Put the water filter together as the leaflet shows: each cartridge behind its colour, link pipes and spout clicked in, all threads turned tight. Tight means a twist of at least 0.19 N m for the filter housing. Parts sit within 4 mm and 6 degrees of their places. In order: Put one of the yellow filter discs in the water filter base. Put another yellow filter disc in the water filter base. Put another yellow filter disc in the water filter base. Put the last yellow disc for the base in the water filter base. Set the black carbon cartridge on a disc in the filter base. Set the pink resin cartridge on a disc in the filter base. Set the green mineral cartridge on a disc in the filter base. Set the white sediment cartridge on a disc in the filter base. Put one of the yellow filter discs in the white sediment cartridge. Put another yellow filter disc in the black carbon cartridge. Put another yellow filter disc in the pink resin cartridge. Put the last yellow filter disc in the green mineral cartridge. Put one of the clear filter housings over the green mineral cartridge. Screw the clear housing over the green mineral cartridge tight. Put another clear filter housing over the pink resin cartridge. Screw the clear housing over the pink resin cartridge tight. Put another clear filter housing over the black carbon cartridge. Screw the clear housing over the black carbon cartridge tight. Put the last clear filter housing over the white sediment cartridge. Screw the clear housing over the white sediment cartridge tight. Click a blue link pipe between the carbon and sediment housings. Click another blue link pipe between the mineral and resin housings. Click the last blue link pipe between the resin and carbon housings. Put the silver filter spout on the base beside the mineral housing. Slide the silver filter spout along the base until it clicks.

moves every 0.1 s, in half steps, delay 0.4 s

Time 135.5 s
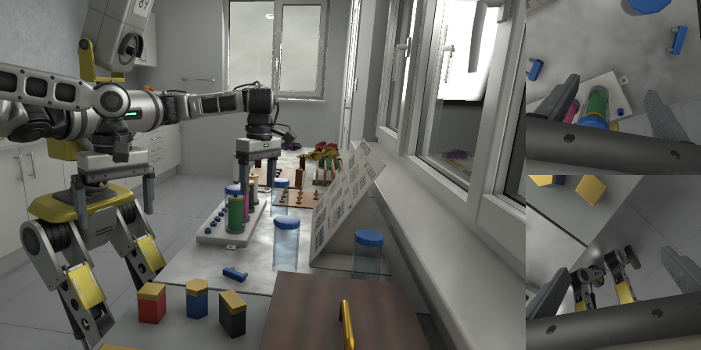C514 R435564405500600500428500430110e370497376 L501565461500600500434500425080e495511533

L545506440501478498500
L532518456499488497500
L520530474498494499500
L510522489
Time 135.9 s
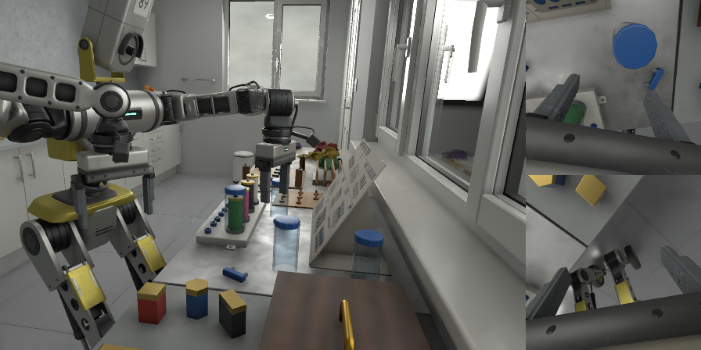C514 R435564406500600500428500430110e370497376 L510565449500600500452500412080e492511521

L504508497
hold
L500500500
L500504500
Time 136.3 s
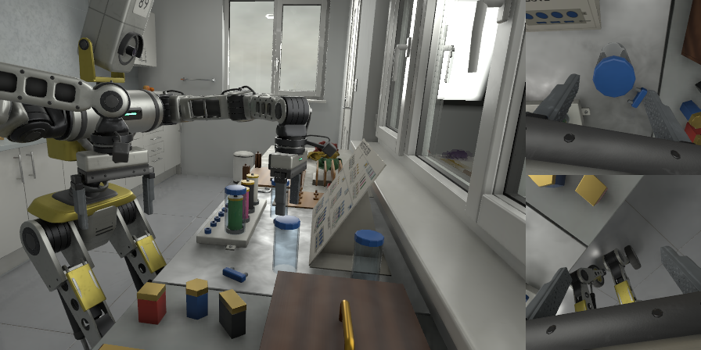C514 R435564405500600500428500430110e370497376 L517569441500600500460500408080e486515506

L500522500
L500540500
L500544500
L500538500
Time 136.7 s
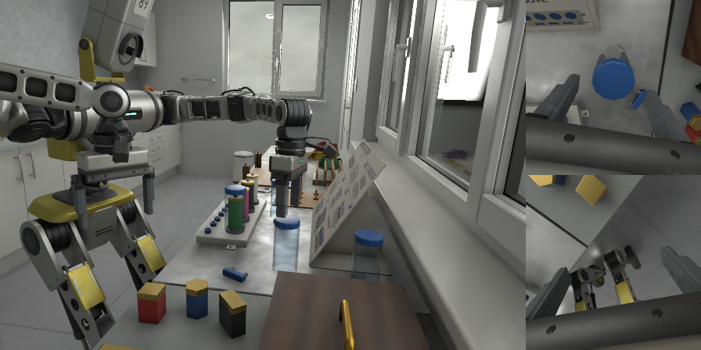C514 R435564405500600500428500430110e370497376 L517569441500600500460500408080e486515507

L500524500
L500514500
hold
hold
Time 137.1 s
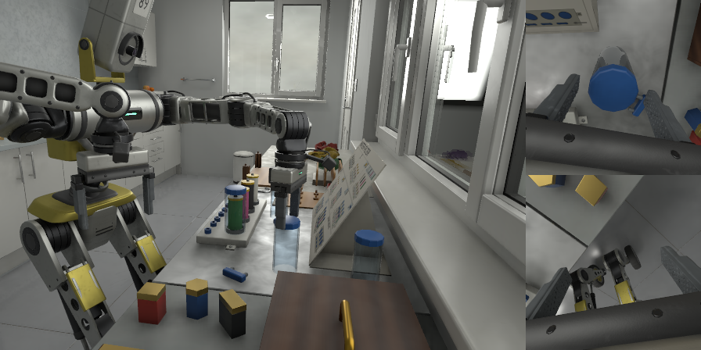C514 R435564405500600500428500430110e370497376 L517578441500600500460500408080e486520507

L500500500500500500460
L500500500500500500460
L500500500500500500460
L500500500500500500490
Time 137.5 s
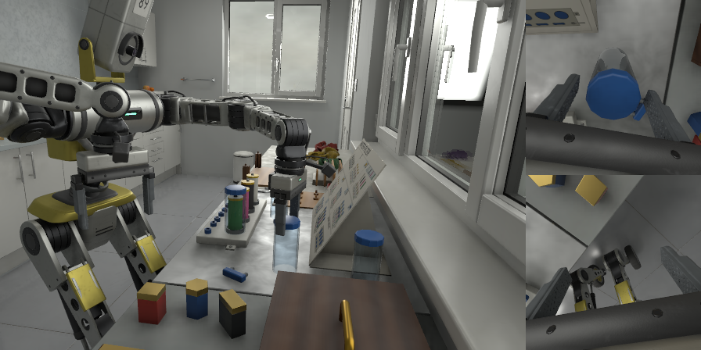C514 R435564405500600500428500430110e370497376 L517580441500600500460500408080e486521507

L500500500500500500490
L500500500500500500490
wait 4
L499468502e501476503
L495438509500498500500
L485420533500492500500
L471424560500486500500
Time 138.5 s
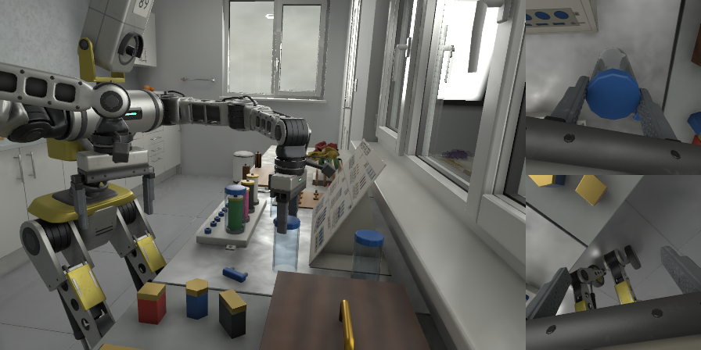C514 R435564405500600500428500430110e370497376 L517580441500600500460500408058e486521507

L466426575500480500500
L464428578502476501500e520456592
L464428578501472503500e511454587
L464428578501468503500
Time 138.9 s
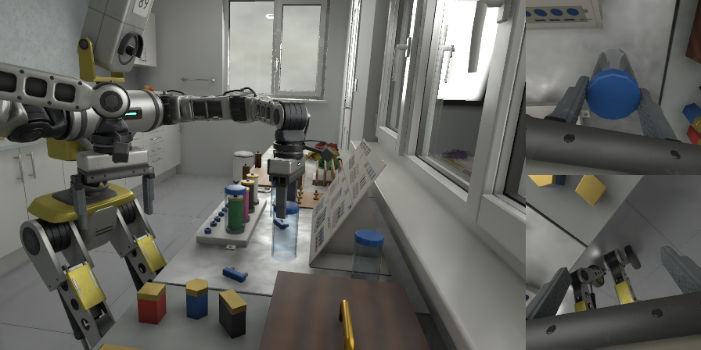C514 R434564405500600500428500430110e370497376 L515569444501600500462500407058e488514511

L463428580502466501500
L463432580502466501500
L462448582500464500500
L460466585500462500500
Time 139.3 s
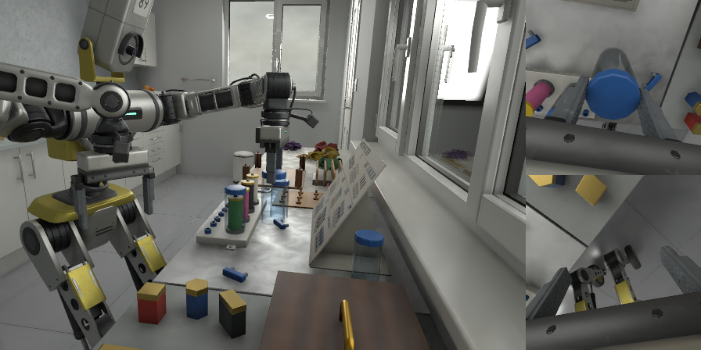C514 R435564405500600500428500430110e370497376 L508554460501600500478500402058e493505531

L458482591501462503500
L456494594501462503500e482498592
L458500593500468500500
L461504584500476500500
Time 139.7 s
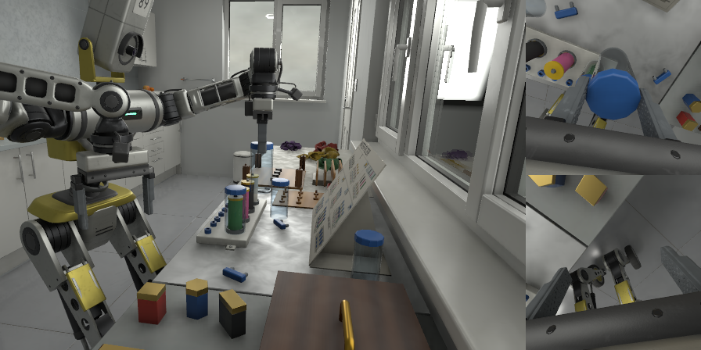C514 R434564405500600500428500430110e370497376 L499539479502600500507500400058e492498552

L473518560501484503500
L483530536
L492524516502496501500
hold
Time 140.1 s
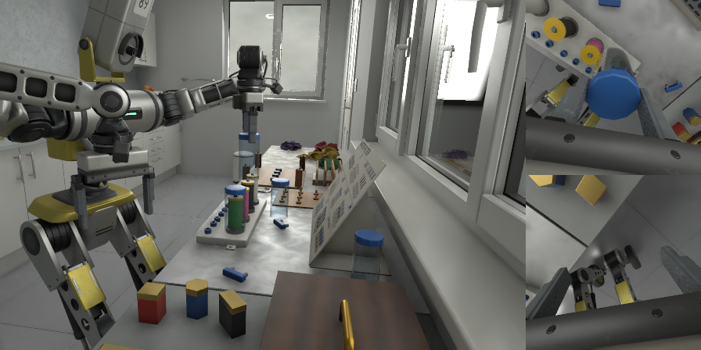C514 R435564405500600500428500430110e370497376 L490538496501600500529499404058e488498567

L500500500
hold
hold
L502510501
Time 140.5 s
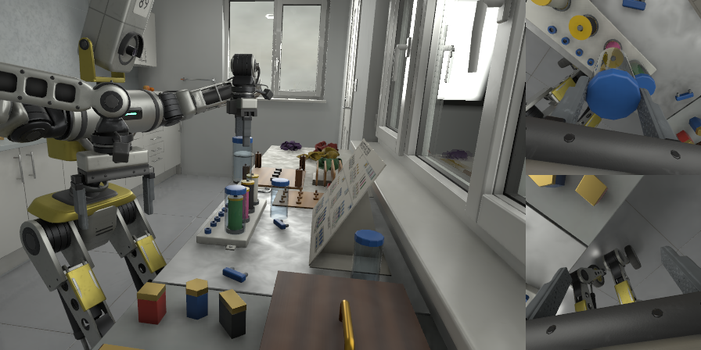C514 R435564406500600500428500430110e370497376 L486543505501600500537500407058e486502576

L503520499499500502500
L503526499
L502530501
L500542500
L500554500
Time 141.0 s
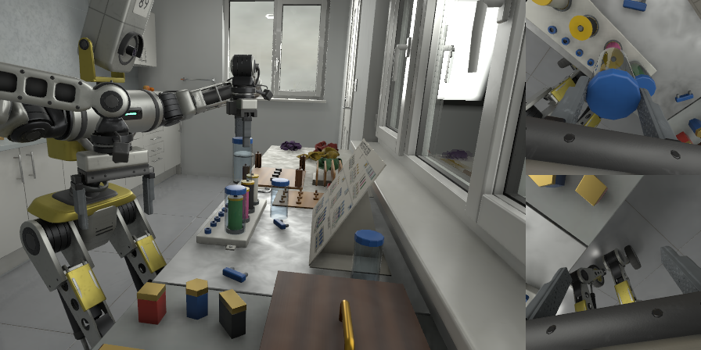C514 R434564405500600500428500430110e370497376 L486543505501600500537500407058e486502576

L500560500
L500562500e502516501
L500560500
L500558500
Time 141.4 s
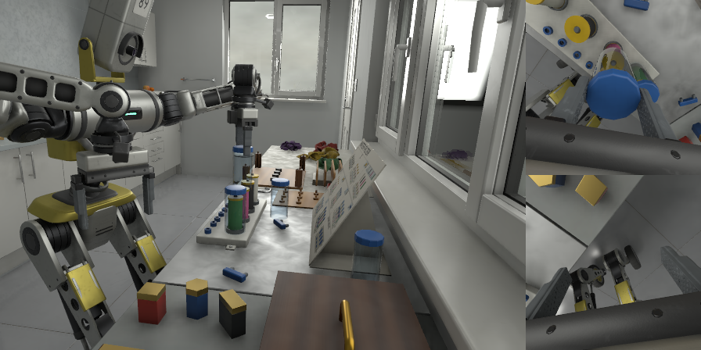C514 R434564406500600500428500430110e370497376 L487552505500600500537500407058e487506577

L498544499
L500530500
L500518500
L500512500
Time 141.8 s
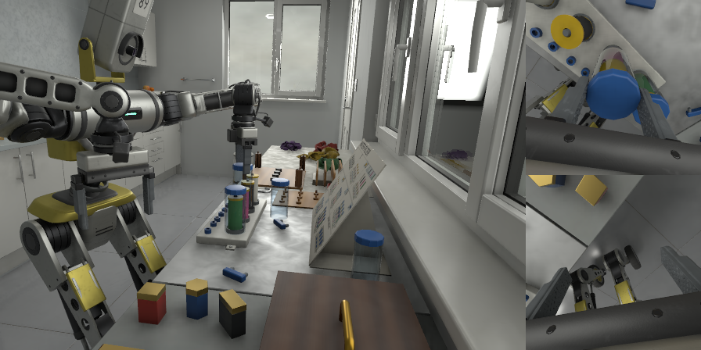C514 R434564405500600500428500430110e370497376 L487564505500600500537500407058e487509577

hold
hold
L500502500500546500500
L500502500500590500500
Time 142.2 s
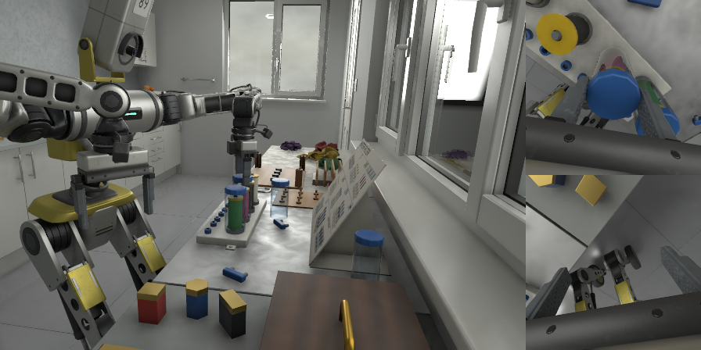C514 R435564405500600500428500430110e370497376 L487571505500600500537500407058e488512577

L500502500500608500500e500500500
L500502500500610500500
L500502500500612500500
L500502500500612500500
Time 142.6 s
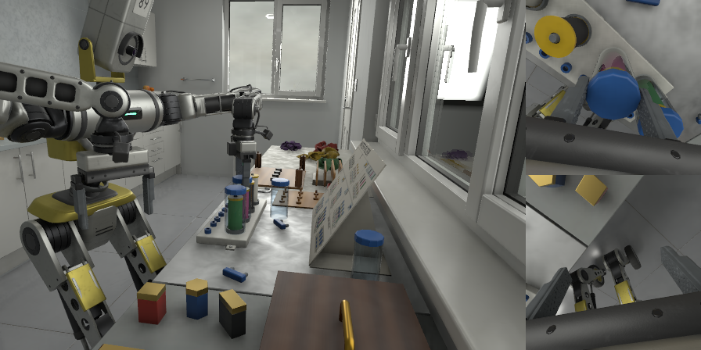C514 R434564405500600500428500430110e370497376 L486572505500600500515500401058e488513578

L500502500500610500500e500500500
L500502500500610500500
L500502500500610500500
L500502500500610500500
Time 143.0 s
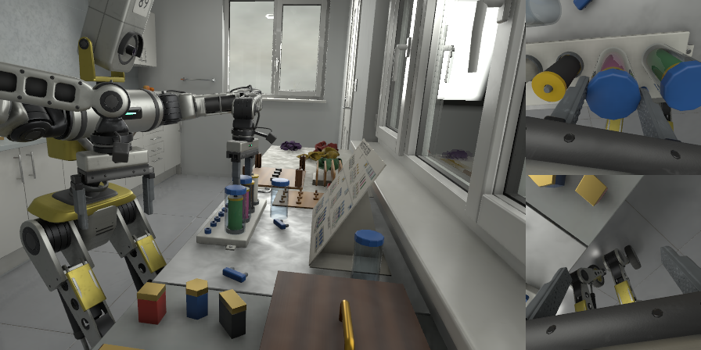C514 R434564405500600500428500430110e370497376 L486572505500600500447500415058e488513577

L500502500500610500500e500500500
L502502501500610500500
L502502501500610500500
L502502501500610500500
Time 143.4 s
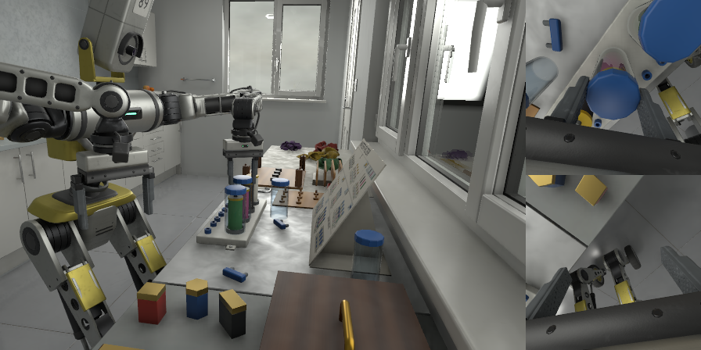C514 R434564406500600500428500430110e370497376 L486572505500600500402500480058e488514577

L502502501500610500500e500500500
L502502501500610500500
L502502501500612500500
L502502501500612500500e499498502
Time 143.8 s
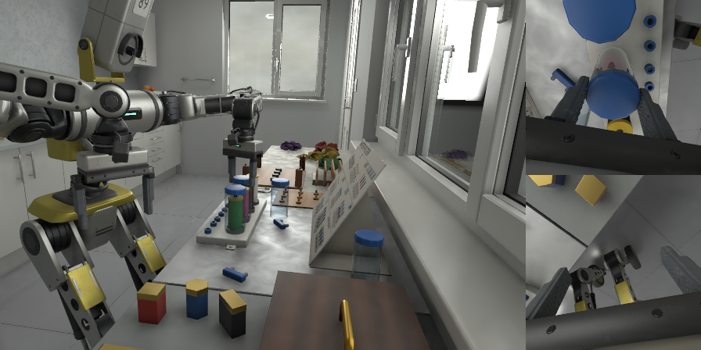C514 R434564405500600500428500430110e370497376 L486572505500600500418500557058e488515577

L502502501500610500500
L503502499500610500500
L503502499500610500500
L503502499500610500500
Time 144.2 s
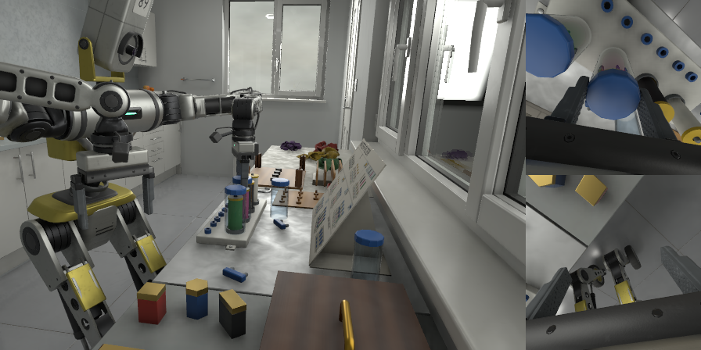C514 R434564405500600500428500430110e370497376 L486572505500600500485500599058e488515577

L503502499500610500500e500498500
L503502499500602500500
L503502499500566500500
hold
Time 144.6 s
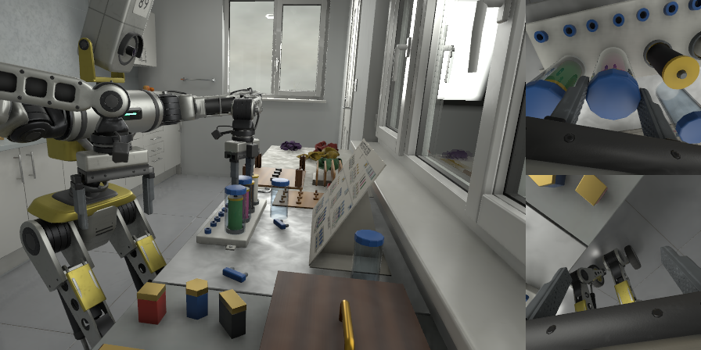C514 R434564406500600500428500430110e370497376 L486572506500600500562500579058e488516577

L501502498500504500500
hold
L501502498500500500511
hold
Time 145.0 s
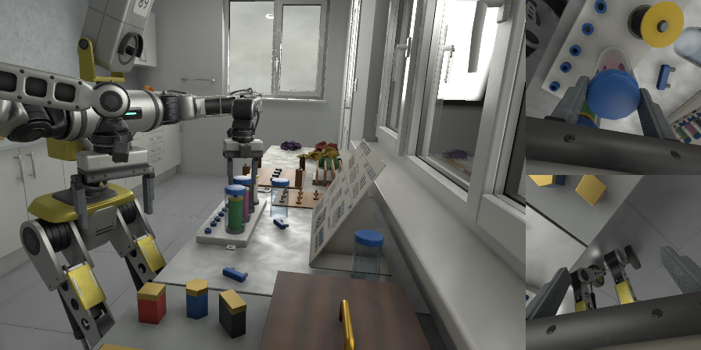C514 R434564406500600500428500430110e370497376 L486572506500600500598500521058e488516578

hold
hold
L500500500500492500500
L500500500500454500500
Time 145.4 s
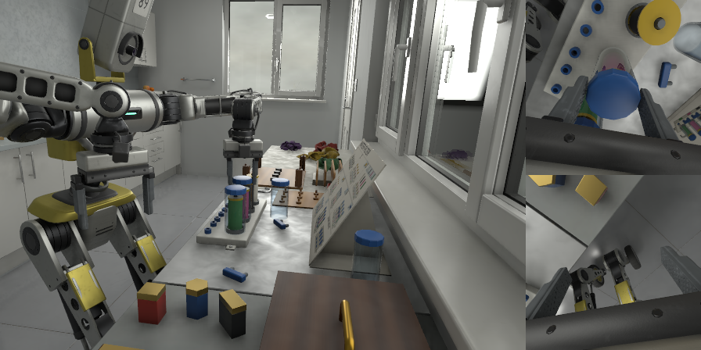C514 R435564405500600500428500430110e370497376 L486572505500600500598500520069e488516577

L500500500500414500500
L500500500500394500500e499492502
L500500500500390500500
L500498500500390500500
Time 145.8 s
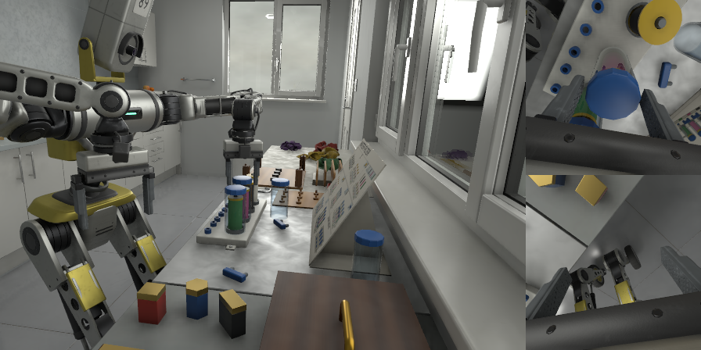C514 R435564405500600500428500430110e370497376 L486573505500600500597500526069e488516577

L500500500500390500500
L500500500500390500500
L500500500500390500500e500496500
L500500500500390500500
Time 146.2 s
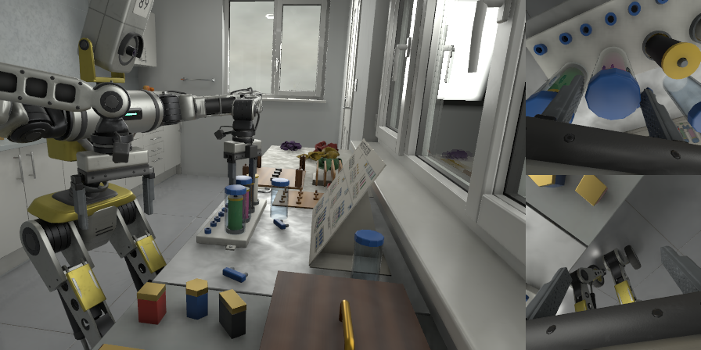C514 R434564405500600500428500430110e370497376 L486573505500600500560500580069e488515577

L500500500500388500500
L500502500500390500500e499494502
L500500500500390500500
L500498500500390500500
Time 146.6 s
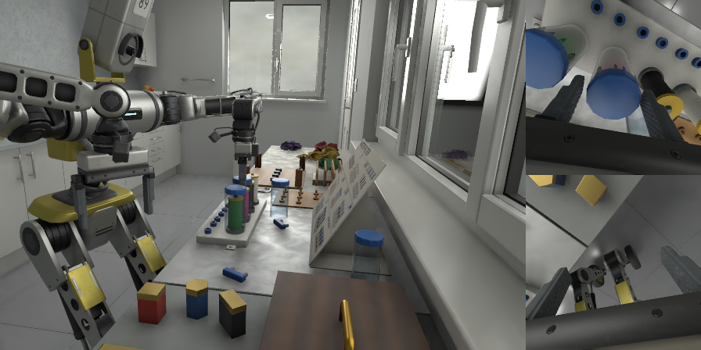C514 R435564405500600500428500430110e370497376 L486573505500600500483500599069e488515577

L500500500500390500500
L500500500500390500500
L500500500500390500500e500496500
L500500500500390500500
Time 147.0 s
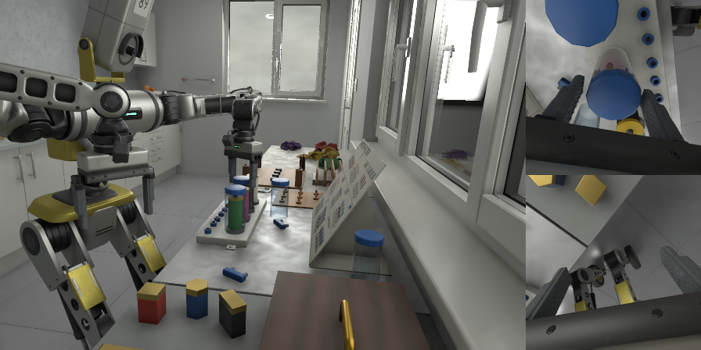C514 R434564405500600500428500430110e370497376 L486573505500600500411500546069e488514577

L500500500500390500500
L500500500500390500500e500496500
L500500500500390500500
L500500500500390500500
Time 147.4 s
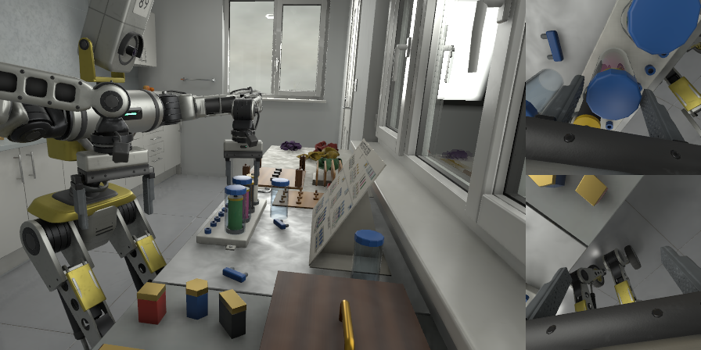C514 R435564405500600500428500430110e370497376 L486573505500600500403500477069e488514577

L500502500499390502500e498492499
L500500500500390500500
L500498500500388500500
L500500500500390500500
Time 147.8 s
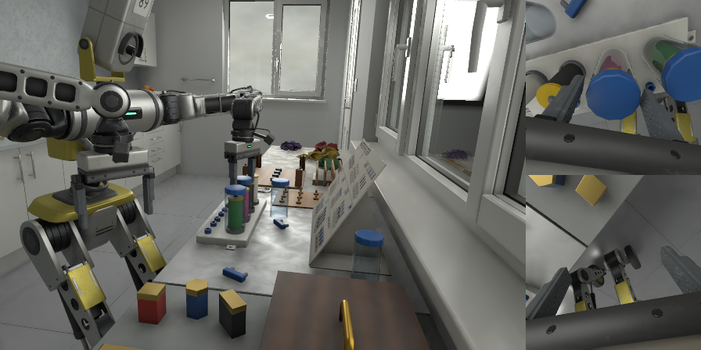C514 R435564405500600500428500430110e370497376 L486572505500600500450501414069e488514577

L500500500500390500500
L500500500500390500500e499492502
L500500500500396500500
L500500500500434500500
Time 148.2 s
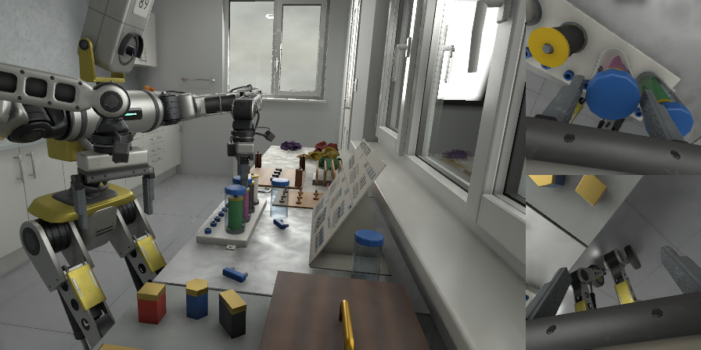C514 R434564405500600500428500430110e370497376 L486572505500600500538500408069e488513577

hold
hold
hold
L500500500500500500460
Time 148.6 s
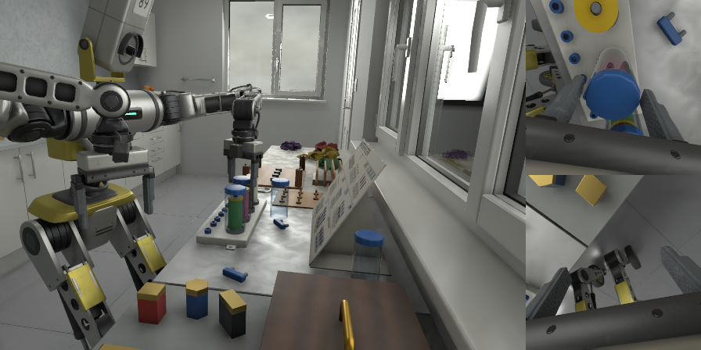C514 R435564405500600500428500430110e370497376 L486572505500600500588500453069e488512577

L500500500500500500460
L500500500500500500460
L501500498498500499490
L500500500498524499490
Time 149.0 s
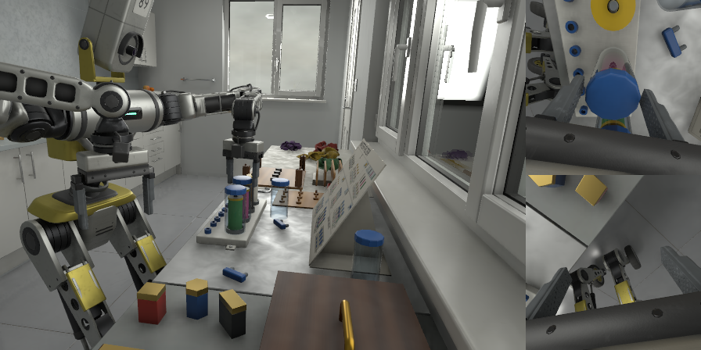C514 R434564405500600500428500430110e370497376 L486573505500600500593501463069e488512577

L501500498500568500490
L501500498500598500500
L500500500498608499500
L500500500498610499500e498500504
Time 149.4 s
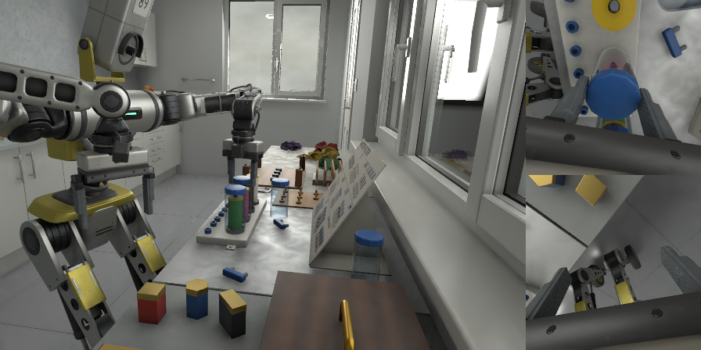C514 R435564406500600500428500430110e370497376 L486573506499600500592501461059e488512577

L500500500498612499500
L501500498498612499500
L501500498498610499500e499500502
L500500500500610500500
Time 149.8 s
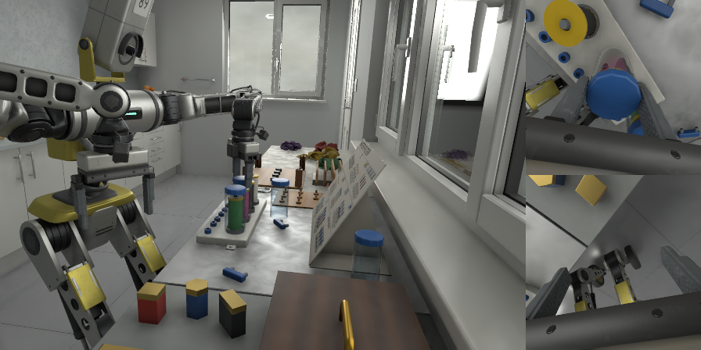C514 R435564405500600500428500430110e370497376 L486573506500600501545501411059e488513577

L500500500500610500500
L500500500499610502500
L500500500499610502500e499500502
L500500500499610502500
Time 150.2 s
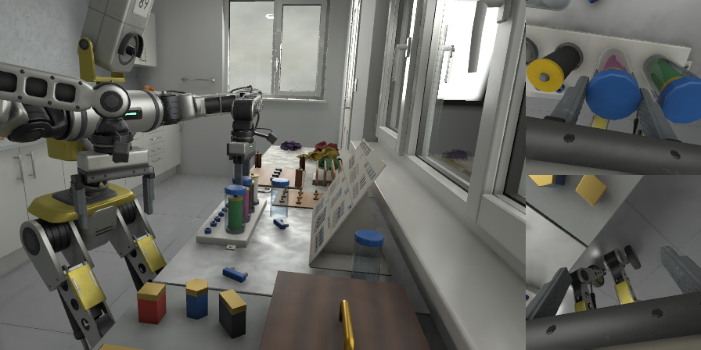C514 R434564406500600500428500430110e370497376 L486573505500600501466501406059e488513577

L500500500499610502500
L500500500499610502500
L500500500500610500500e499498502
L500500500500610500500
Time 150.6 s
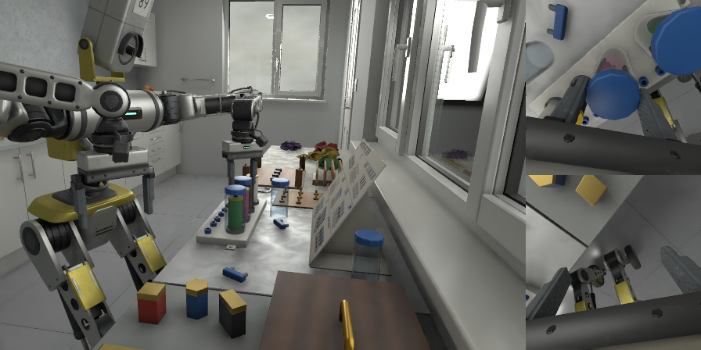C514 R435564405500600500428500430110e370497376 L486573505500600500405501470059e488514577

L500500500502612501500
L500500500502612501500
L502500501502610501500e501502498
L502500501502610501500
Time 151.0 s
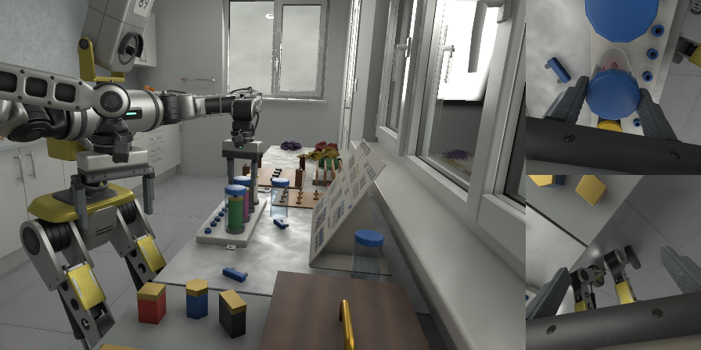C514 R434564405500600500428500430110e370497376 L486573505500600500408500539059e488515577

L502500501502610501500
L500500500502610501500e501496498
L500500500502610501500
L500500500501610498500
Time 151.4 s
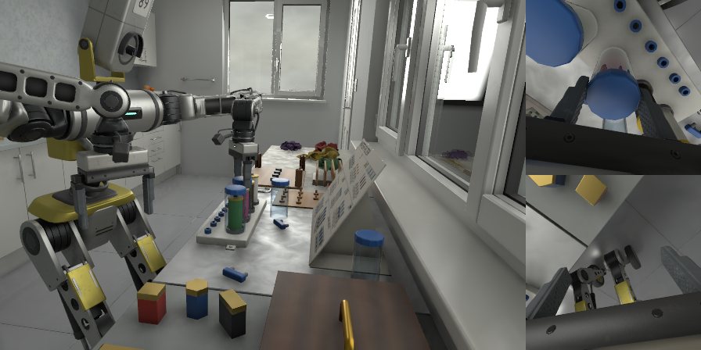C514 R434564405500600500428500430110e370497376 L486573505500600500475500597059e488516578

L502500501501610498500
L503500499501610498500e501496498
L503500499501610498500
L501500498501586498500
